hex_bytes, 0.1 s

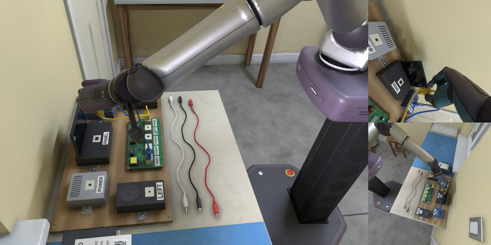R -209 480 571, -17 73 66, -98 -4 -21, 1, tips 12 36 124, 18 57 126, 6 45 62, -10 43 56, -22 42 51. Base. Camera 656, 2 68 74, 100 -3 0

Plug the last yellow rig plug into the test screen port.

8848298938177CD817FFF800800800800800800800800800800800800800800800800800800
